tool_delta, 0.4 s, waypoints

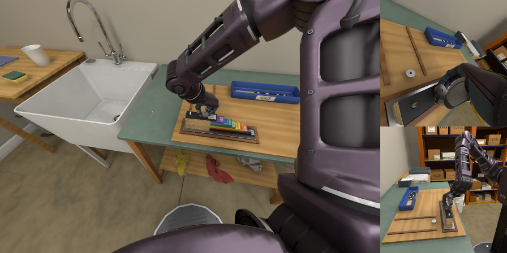R 57 347 338, 0 100 0, 92 0 40, 19, tips 13 22 104, 20 54 105, 5 54 105, -9 35 47, -18 35 43. Base. Camera 1305, 0 79 62, 100 0 0

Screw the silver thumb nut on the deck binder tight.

R499500499500500455508t500496500i500504500m500504500r500500500l500500500
